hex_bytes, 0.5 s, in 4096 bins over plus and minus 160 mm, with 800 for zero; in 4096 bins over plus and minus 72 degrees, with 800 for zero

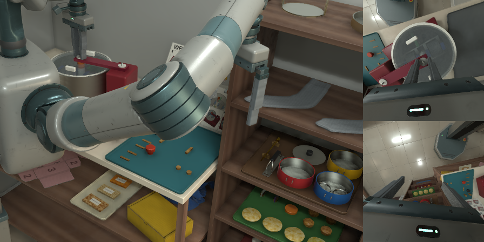R 153 516 900, 0 100 0, -60 0 80, 128. L -349 737 1618, 0 100 0, -78 0 62, 28. Base. Camera 1012, 4 53 85, 100 -7 0

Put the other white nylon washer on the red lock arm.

8008008008008008000008087FC7FF800800800B12800800800
